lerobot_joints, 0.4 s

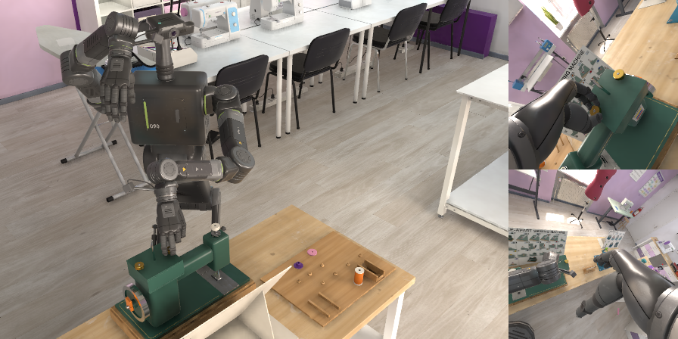R joints 131 2 -79 50 -94 101 -132, 504 7 667, 0 1 -100, 100 0 0, 96, tips 15 -12 123, 21 106 124, 4 106 125, -13 107 122, -28 104 102. L joints 72 14 -55 71 29 -93 57, 639 113 290, 0 0 -100, -95 -31 0, 13, tips 19 -34 123, 25 -62 125, 5 -63 125, -10 -43 56, -22 -42 51. Torso joints 373. Base. Camera 1805 441 1280, -85 -6 -52, -6 100 -1
{"right_j1.pos": 130.7, "right_j2.pos": 2.0, "right_j3.pos": -78.9, "right_j4.pos": 49.8, "right_j5.pos": -94.4, "right_j6.pos": 100.8, "right_j7.pos": -131.9, "right_grip.pos": 100, "right_thumb_x.pos": 15.0, "right_thumb_y.pos": -12.1, "right_thumb_z.pos": 123.1, "right_index_x.pos": 21.1, "right_index_y.pos": 105.6, "right_index_z.pos": 124.2, "right_middle_x.pos": 4.0, "right_middle_y.pos": 106.3, "right_middle_z.pos": 125.3, "right_ring_x.pos": -12.5, "right_ring_y.pos": 106.7, "right_ring_z.pos": 121.6, "right_little_x.pos": -28.1, "right_little_y.pos": 104.4, "right_little_z.pos": 102.2, "left_j1.pos": 72.2, "left_j2.pos": 14.0, "left_j3.pos": -54.6, "left_j4.pos": 70.8, "left_j5.pos": 28.6, "left_j6.pos": -92.6, "left_j7.pos": 56.9, "left_grip.pos": 14, "left_thumb_x.pos": 18.7, "left_thumb_y.pos": -34.2, "left_thumb_z.pos": 123.1, "left_index_x.pos": 24.8, "left_index_y.pos": -62.3, "left_index_z.pos": 124.6, "left_middle_x.pos": 4.8, "left_middle_y.pos": -62.8, "left_middle_z.pos": 124.7, "left_ring_x.pos": -10.1, "left_ring_y.pos": -43.3, "left_ring_z.pos": 55.5, "left_little_x.pos": -21.8, "left_little_y.pos": -42.0, "left_little_z.pos": 50.9, "t1.pos": 372.7, "forward.pos": 0.0, "left.pos": 0.0, "turn_left.pos": 0.0}

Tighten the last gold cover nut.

{"right_j1.pos": 130.8, "right_j2.pos": 2.0, "right_j3.pos": -78.9, "right_j4.pos": 49.8, "right_j5.pos": -94.4, "right_j6.pos": 100.8, "right_j7.pos": -131.8, "right_grip.pos": 100, "right_thumb_x.pos": 14.9, "right_thumb_y.pos": -12.0, "right_thumb_z.pos": 123.1, "right_index_x.pos": 21.1, "right_index_y.pos": 105.6, "right_index_z.pos": 124.2, "right_middle_x.pos": 3.9, "right_middle_y.pos": 106.3, "right_middle_z.pos": 125.3, "right_ring_x.pos": -12.6, "right_ring_y.pos": 106.7, "right_ring_z.pos": 121.6, "right_little_x.pos": -28.2, "right_little_y.pos": 104.3, "right_little_z.pos": 102.2, "left_j1.pos": 72.1, "left_j2.pos": 14.6, "left_j3.pos": -54.4, "left_j4.pos": 71.4, "left_j5.pos": 29.1, "left_j6.pos": -92.3, "left_j7.pos": 55.9, "left_grip.pos": 0, "left_thumb_x.pos": 6.7, "left_thumb_y.pos": -60.2, "left_thumb_z.pos": 110.1, "left_index_x.pos": 21.8, "left_index_y.pos": -49.3, "left_index_z.pos": 119.6, "left_middle_x.pos": 5.8, "left_middle_y.pos": -48.8, "left_middle_z.pos": 117.7, "left_ring_x.pos": -10.2, "left_ring_y.pos": -43.6, "left_ring_z.pos": 55.3, "left_little_x.pos": -21.4, "left_little_y.pos": -41.9, "left_little_z.pos": 50.9, "t1.pos": 372.7, "forward.pos": -0.1, "left.pos": 0.3, "turn_left.pos": 0.0}
